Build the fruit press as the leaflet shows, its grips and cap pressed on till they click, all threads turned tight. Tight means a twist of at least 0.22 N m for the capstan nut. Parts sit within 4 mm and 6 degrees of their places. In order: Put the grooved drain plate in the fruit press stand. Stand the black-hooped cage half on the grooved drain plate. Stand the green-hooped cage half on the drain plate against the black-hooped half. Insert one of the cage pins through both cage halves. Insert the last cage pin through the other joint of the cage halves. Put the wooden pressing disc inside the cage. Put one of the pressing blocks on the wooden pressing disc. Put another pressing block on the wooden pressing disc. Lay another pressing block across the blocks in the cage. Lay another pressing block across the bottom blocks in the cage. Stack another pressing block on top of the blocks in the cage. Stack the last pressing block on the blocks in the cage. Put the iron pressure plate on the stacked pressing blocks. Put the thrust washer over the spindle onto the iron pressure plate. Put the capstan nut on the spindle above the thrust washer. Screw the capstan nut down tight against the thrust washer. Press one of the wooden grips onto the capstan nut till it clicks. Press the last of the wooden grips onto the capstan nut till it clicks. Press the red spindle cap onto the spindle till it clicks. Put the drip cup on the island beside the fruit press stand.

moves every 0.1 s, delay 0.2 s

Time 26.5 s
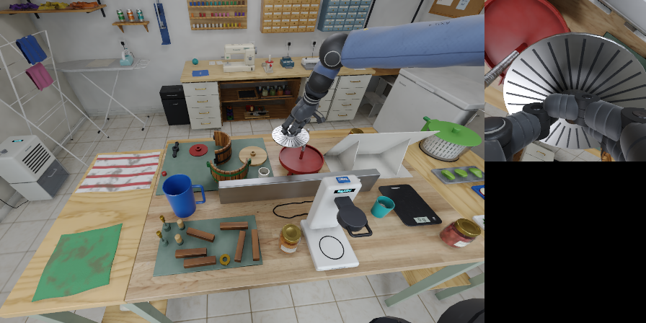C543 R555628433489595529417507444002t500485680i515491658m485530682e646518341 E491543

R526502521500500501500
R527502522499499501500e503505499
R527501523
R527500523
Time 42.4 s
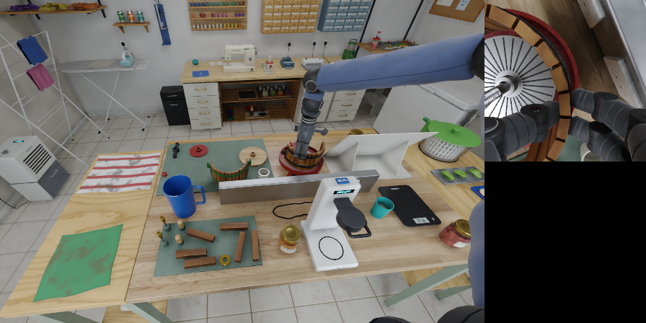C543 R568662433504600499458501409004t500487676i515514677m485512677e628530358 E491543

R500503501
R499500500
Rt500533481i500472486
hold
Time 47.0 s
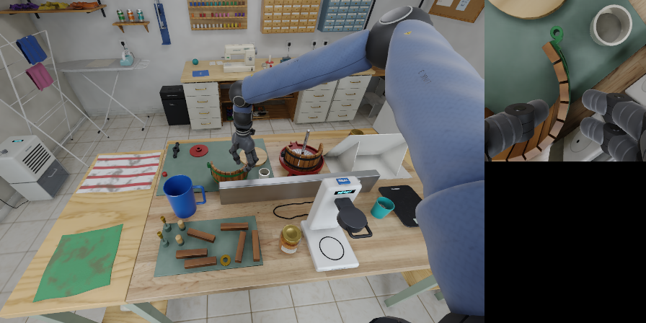C543 R500668423500600500577501437032t500472676i515526678m485527677e584529376 E491543

R498520500500501499500
R499516499
R499508499500500500500
hold
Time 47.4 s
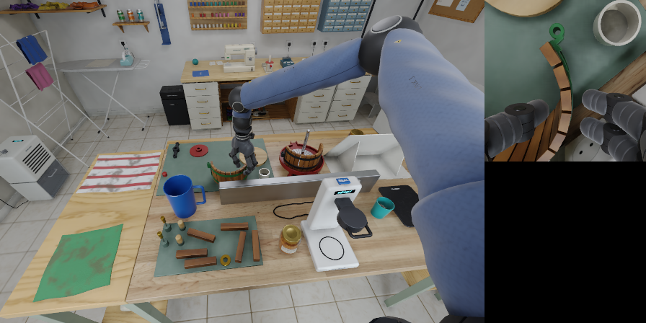C543 R500676424501600500577500436032t500472676i515526678m485527677e581534377 E491543

hold
hold
hold
hold
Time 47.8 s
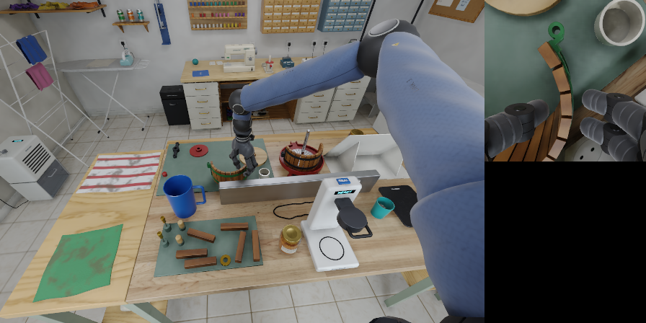C543 R500676424500600500577500436032t500472676i515526678m485527677e581534378 E491543

hold
R499499498
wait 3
Rt500504500i500496500m500496500
hold
Rt500504500i500496500
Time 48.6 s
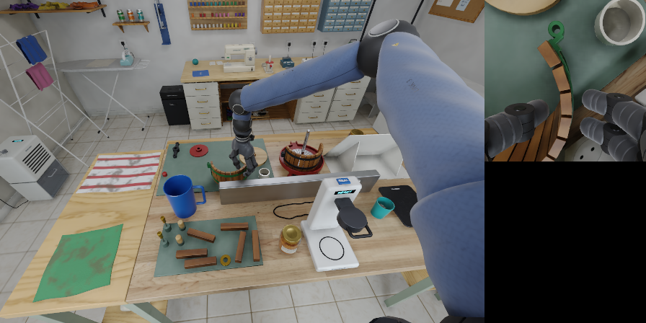C543 R500677424500600500577500436032t500472676i515526678m485527677e581535378 E491543

Rt500504500i500496500m500496500
Rt500504500i500496500
Rt500504500i500496500m500497500
Rt500504500i500496500m500496500
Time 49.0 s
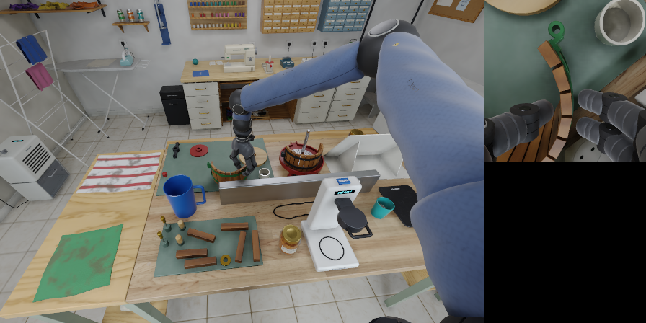C543 R500677424500600500577500436020t500478676i515520678m485521677e581535378 E491543

Rt500504500i500496500
Rt500504500i500496500m500496500
Rt500504500i500496500m500496500
Rt500504500i500496500
Rt500504500i500501500m500496500
Rt500499500i500501500
Rm500496501
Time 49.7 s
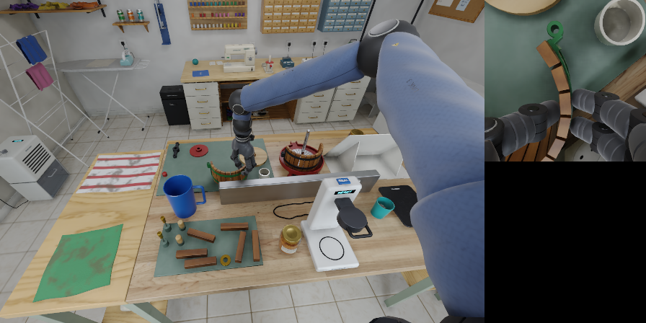C543 R500676424500600500577500436007t500486677i515515678m485514678e581535378 E491543

Rt500507497i500494498m500496498
Rt500521490i500483493m500486493
Rt500527487i500479491m500482491
Rt500525487i500480491m500481491
Rt500528485i500477490m500479490
Rt500529483i500476488m500477488
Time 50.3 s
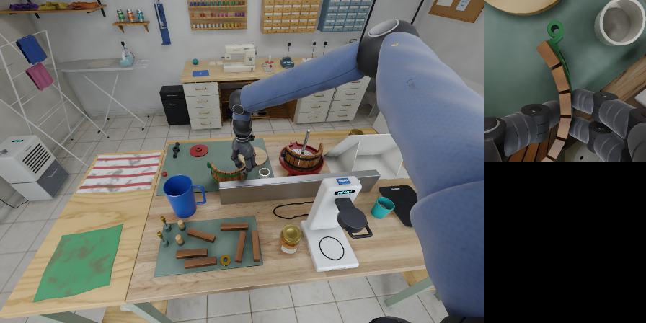C543 R500677423500600500577500436002t500488675i515513677m485512677e581535377 E491543

Rt500530482i500475488
Rt500532481i500474487m500475487
hold
Rt500532480i500473486m500474486
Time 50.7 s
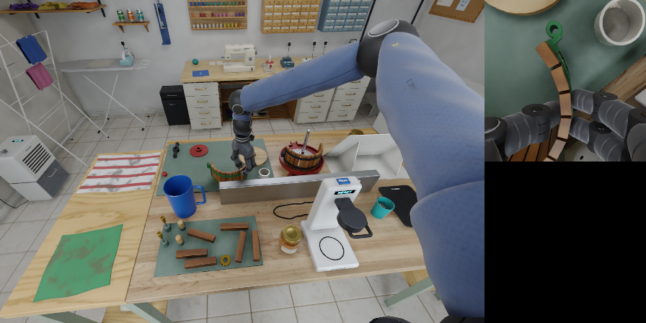C543 R500677423500600500577500436002t500488675i515513677m485512677e581535377 E491543

hold
R499497499
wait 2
R499498498
hold
R499496498
R499486499
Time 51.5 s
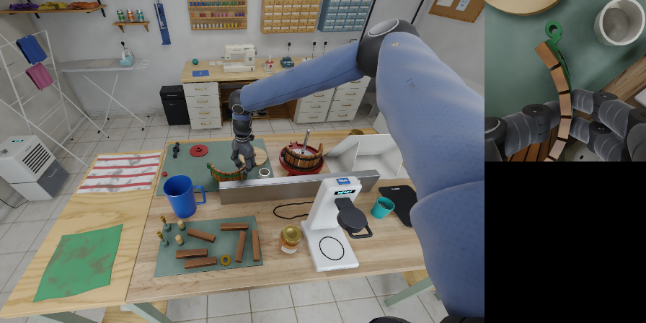C543 R500676423500600500577500436002t500488675i515513677m485512677e581534377 E491543

R500476500500502500500e504486497
R507471505500512500500e509487496
R515469512500523500500e514493496
R522473517500532501500e521499495
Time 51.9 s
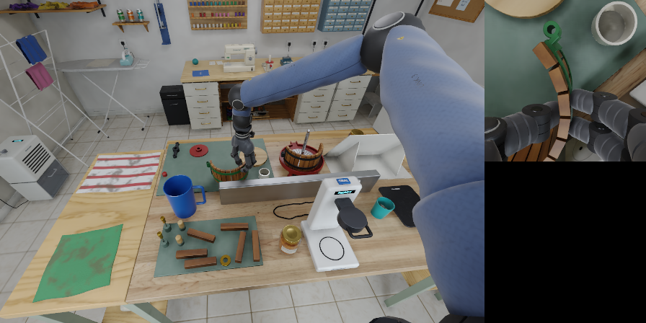C543 R501669424501600500572500431002t500488675i515512677m485512677e583530376 E491543

R524477520501536501500e519503496
R526479520500538501500e519505496
R525478520500539501500e516506497
R526478520501540500500e515506497
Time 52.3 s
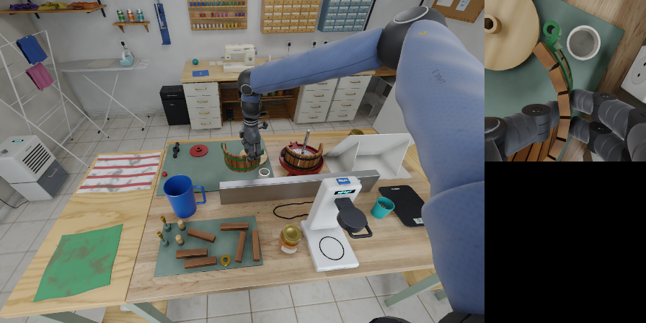C543 R511659433500600500530500405002t500488675i515512677m485512677e592529374 E491543

R525478520501540500500e513505497
R525478520501539500500e511503497
R525478520501539500500e510503497
R527478520501539500500e506494497
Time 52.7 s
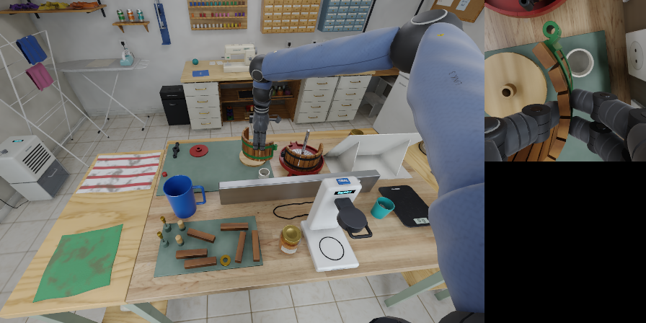C543 R522651442500600499472499404002t500488675i515512677m485512677e598530372 E491543

R526479520501539500500e503490497
R525477520501539500500e502494498
R525479519501539500500e500492498
R526478521501540500500e498492499
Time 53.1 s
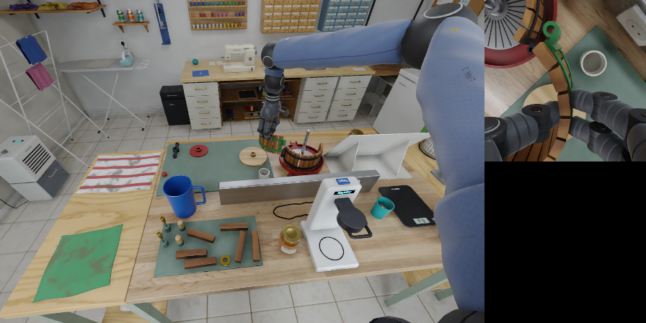C543 R534643451500600499424499435002t500488675i515512677m485512677e601526371 E491543

R526477521502539500500e497495501
R525480519502537499500e495493500
R523482517501535499500e493496501
R521483516501533500500e493503504
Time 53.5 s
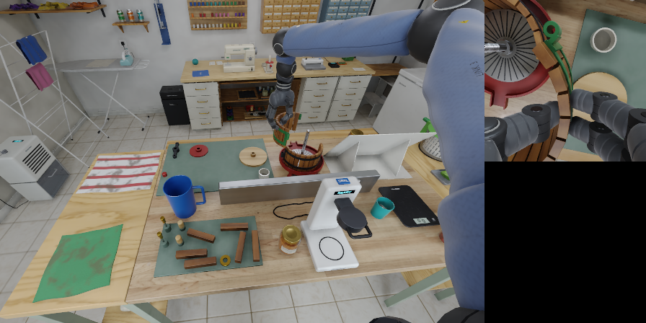C543 R545635460499600500401499487002t500488675i515512677m485512677e601522369 E491543

R520488515501531500500e492502504
R519495515501530499500e489502504
R518500514501529499500e488507506
R516512512501526499500
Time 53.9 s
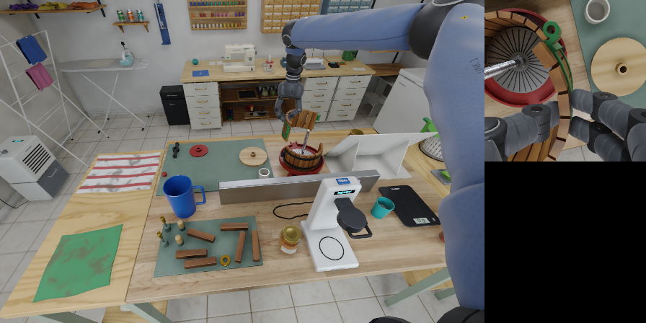C543 R554631467499600499406499534002t500488675i515512677m485512677e600521370 E491543

R514524510501521499500
R510533506501514499500
R504534503501507499500
R501534499501503499500
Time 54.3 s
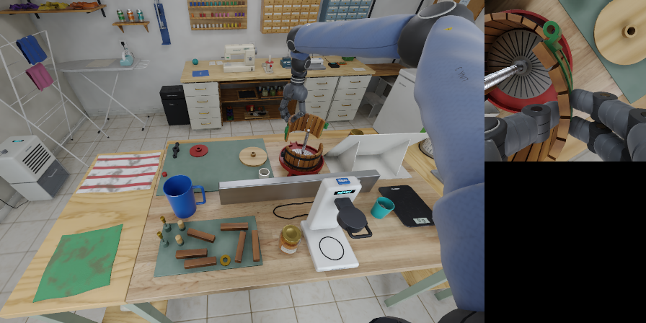C543 R561643473499600500422500562002t500488675i515512677m485512677e599529372 E491543

R499533497e493524506
R499529497e493521505
R498523498e491518505
R499512499e492514504
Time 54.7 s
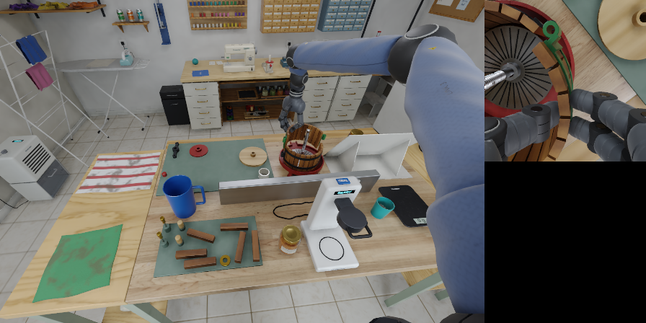C543 R561655472500600500423500563002t500488675i515512677m485512677e598538373 E491543

Re493508503
R499497498
hold
hold
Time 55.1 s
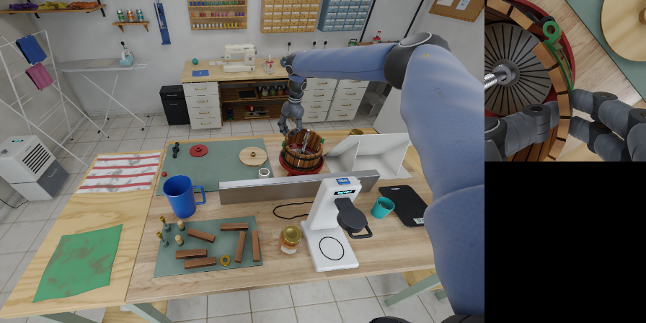C543 R561659473500600500423500563002t500488675i515512677m485512677e598540373 E491543

hold
R498502493499501496500
R497507488498501494500
R496511489498501495500
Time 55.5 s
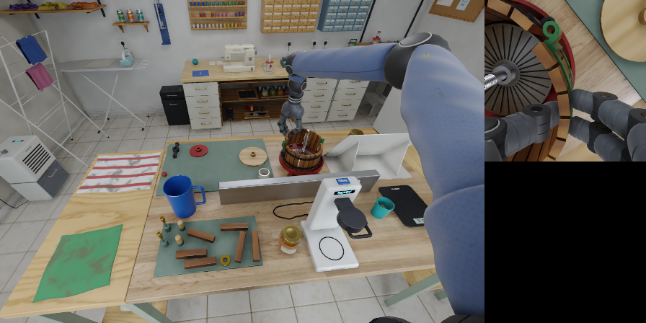C543 R561660472501600500423501564002t500488675i515512677m485512677e597540374 E491543

R498512493
R499510495
R500505495
R500501496
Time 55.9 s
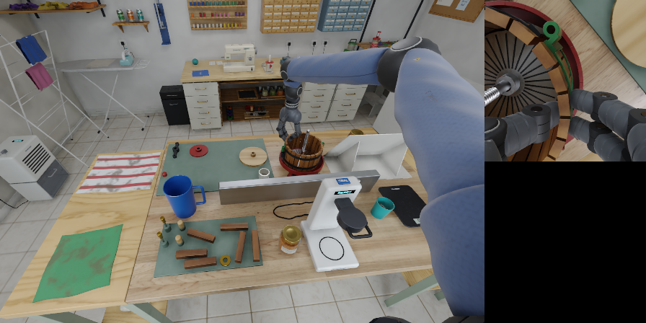C543 R560666469505600498424505564002t500488675i515512677m485512677e596543374 E491543

hold
hold
R498500498
Rt500525486i500480491m500480491
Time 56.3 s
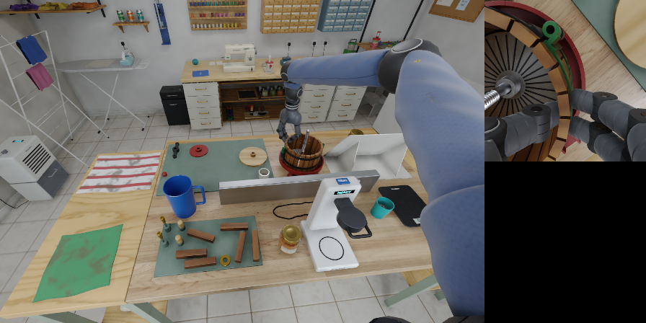C543 R560666469505600498424505564002t500488675i515512676m485512677e596543375 E491543

Rt500509496i500493497m500493497
Rt500499500i500501500m500501500
R499501498t500498500i500502500m500502500
Rt500498500i500503500m500503500
Rt500497500i500504500m500504500
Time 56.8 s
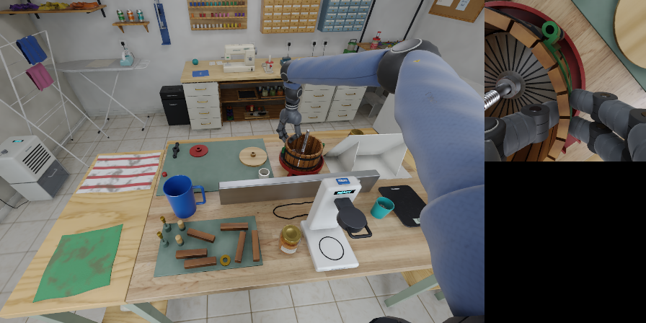C543 R560666469505600498424505564005t500486676i515513677m485513677e596543375 E491543

Rt500488500i500512501m500511500
Rt500487500m500510501
Rt500491501m500508501
hold
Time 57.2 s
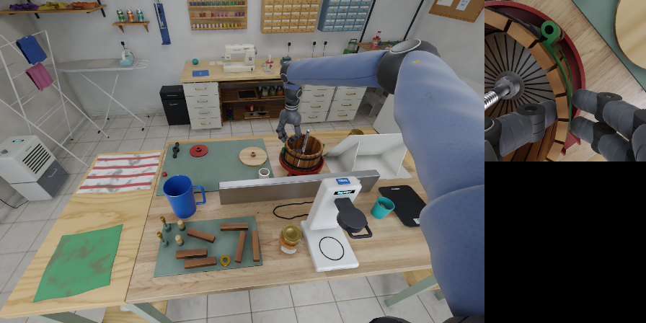C543 R560667468505600498424506564020t500478676i515521677m485521677e596543375 E491543

hold
Rm500501500
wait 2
R499484498t500503499i500499500m500498500
R498468497t500509497i500494498m500493498e498485499
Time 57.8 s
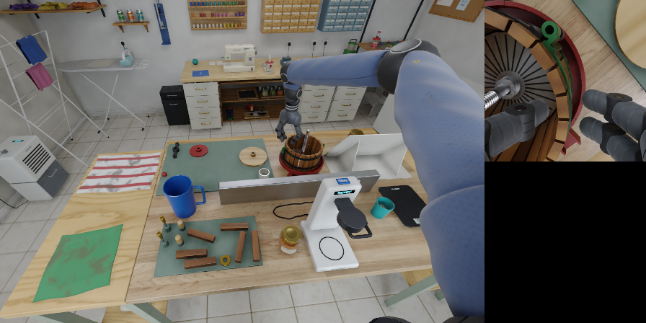C543 R560667468505600498424506564032t500472677i515526678m485526678e596543375 E491543

R492455493t500504499i500498500m500498500e498476498
R483453485t500509497i500493498m500493498e500474496
R467466473500501500500t500500501i500500501m500500501
R454485463500502501500t500496502i500501501m500502501e500492499
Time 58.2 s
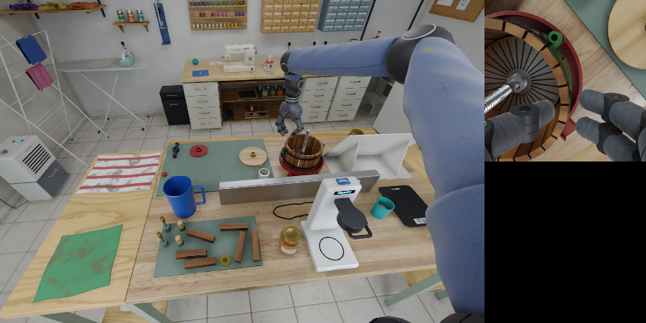C543 R557651466505600498424505564021t500478675i515522677m485522677e599533372 E491543

R447496457500502501500e494488500
R445498456499502501500e490489501
R444498455499502501500t500499500e488495503
R445499455499503501500e489502504
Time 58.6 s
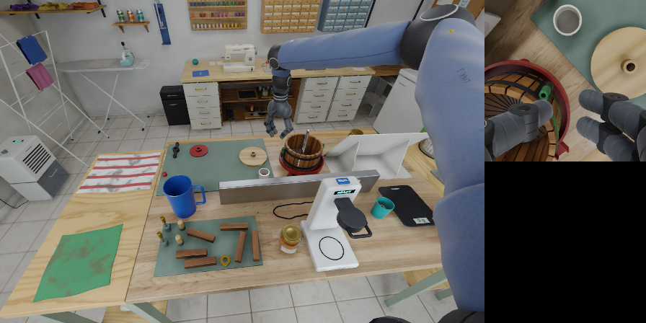C543 R537647450505600499425504566026t500475677i515523678m485523678e599526371 E491543

R446498456500503501500e487503505
R446498456500502501500e483500505
R444498457500502502500e474489505
R445498456499502502500e471489505
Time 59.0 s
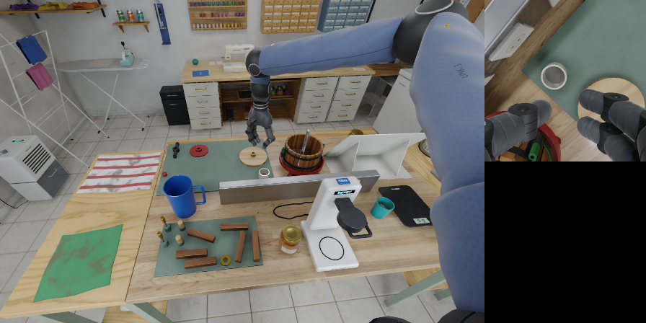C543 R514647432504600499428503569026t500475677i515523678m485523678e594525373 E491543

R445497456499502501500e472497506
R445498456499502501500e471504507
R446498457500502501500e470504507
R446498456500502501500e467505507
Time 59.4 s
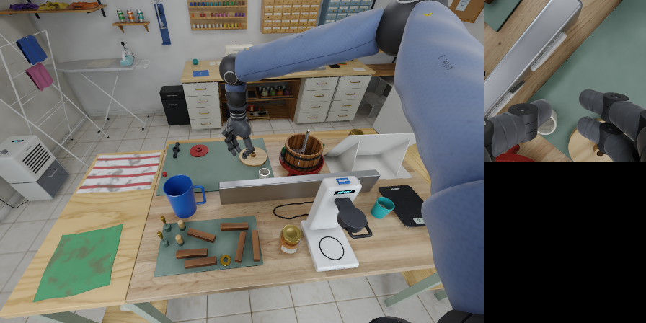C543 R492646414503600499430503571026t500475677i515523678m485523678e582521375 E491543

R446498456500502501500e465505506
R446498457500502501500e463505505
R447498457500502501500e461505504
R446497457500502501500e459505503
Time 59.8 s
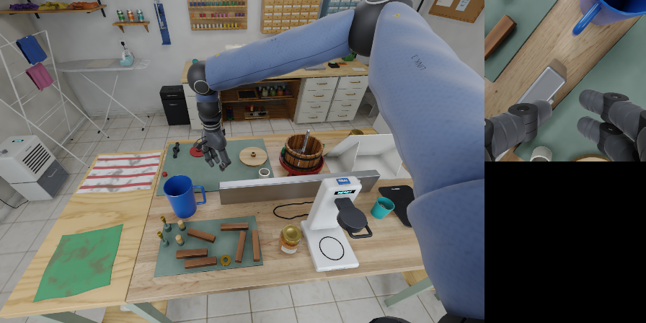C543 R469646396502600500432502573026t500475677i515523678m485523678e566522377 E491543

R447498457500502501500e457507502
R446498456500502502500e454507500
R446499457500502501500e452506498
R447501457500502501500e450507496
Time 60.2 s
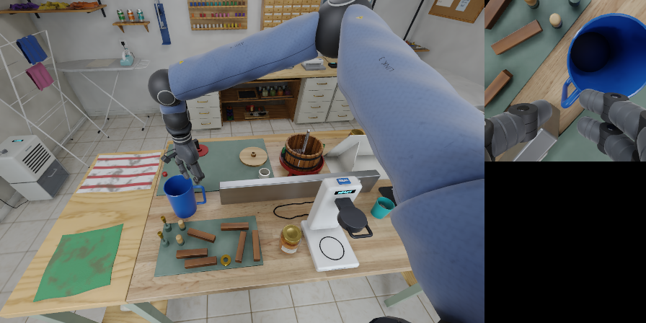C543 R447645378501600500434501575026t500475677i515523678m485523678e547523378 E491543

R448511458500502501500e450516496
R454523463500502501500e454524496
R466539472e464532498
R480546483500501501500e475534499
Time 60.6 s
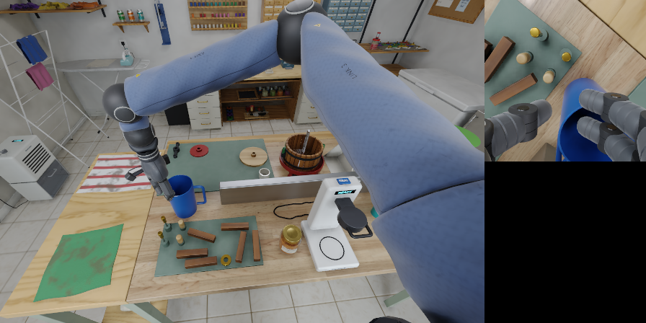C543 R426650361501600500437501577026t500475677i515523678m485523678e525529376 E491543

R492540493e488531501
R498529497e497522502
R500514499
hold
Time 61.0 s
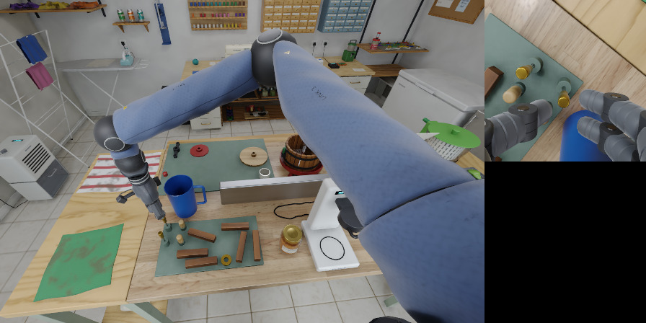C543 R420667357501600500437501578026t500475677i515523678m485524678e518540375 E491543

hold
hold
hold
hold
